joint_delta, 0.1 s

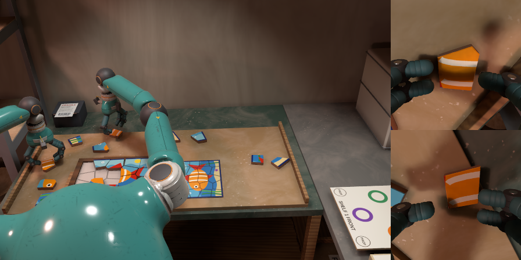R joints 124 43 -68 42 -93 99 -106, 702 -184 52, 0 1 -100, 67 -74 -1, 43, tips 0 -30 130, 12 30 131, -12 29 131. L joints 130 50 -83 78 -78 89 153, 602 87 42, 0 -1 -100, -11 99 -1, 45, tips 0 32 130, 12 -30 130, -12 -30 131. Torso joints 268. Base. Camera -664 -50 900, 79 -28 -55, -36 -93 -4

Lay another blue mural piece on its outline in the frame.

R497481495457492482482500t500500500i500500500m500501500 L500500500500500500500502t500501499i500498500m500499500 B500500500
